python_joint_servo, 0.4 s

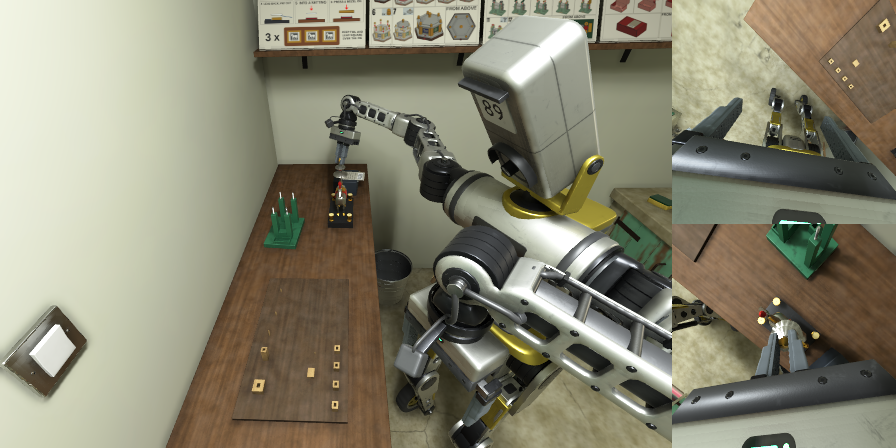R joints 90 123 -80 58 -76 97 -84, 67 -723 257, 31 13 -94, 37 -93 0, 13. L joints 119 40 -91 106 117 -100 69, 379 140 379, 0 0 -100, 0 -100 0, 110. Torso joints 476. Base. Camera 596 275 809, -36 -71 -61, -88 47 -3
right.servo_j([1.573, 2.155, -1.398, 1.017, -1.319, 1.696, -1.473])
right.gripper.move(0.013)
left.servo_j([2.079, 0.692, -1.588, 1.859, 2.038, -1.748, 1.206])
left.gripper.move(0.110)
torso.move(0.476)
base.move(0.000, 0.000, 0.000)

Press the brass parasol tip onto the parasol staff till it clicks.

right.servo_j([1.572, 2.156, -1.397, 1.017, -1.319, 1.696, -1.474])
right.gripper.move(0.028)
